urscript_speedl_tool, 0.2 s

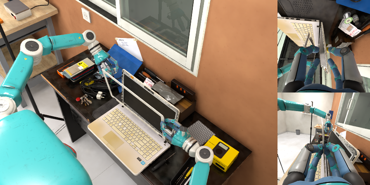R 84 960 726, -68 -5 73, 58 59 57, 0, tips 0 -7 121, 7 0 122, 0 7 123, -7 0 123. L -159 1004 1088, 55 71 -44, 8 48 87, 36, tips 0 25 123, 25 0 123, 0 -24 123, -24 0 123. Camera 1213, -2 73 69, 100 2 0

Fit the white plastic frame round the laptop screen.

speedl(in_tool([0.029, 0.070, -0.011, 0.01, 0.01, 0.39]), a=5) # right
rq_move(255) # right
set_thumb([0.000, 0.000, 0.005]) # right
set_index([0.000, 0.000, 0.000]) # right
set_middle([0.000, 0.005, -0.005]) # right
set_ring([0.000, 0.000, 0.000]) # right
speedl(in_tool([0.000, 0.000, 0.000, 0.00, 0.00, 0.00]), a=5) # left
rq_move(183) # left
set_thumb([0.000, 0.000, 0.000]) # left
set_index([0.000, 0.000, 0.000]) # left
set_middle([0.000, 0.000, 0.000]) # left
set_ring([0.000, 0.000, 0.000]) # left
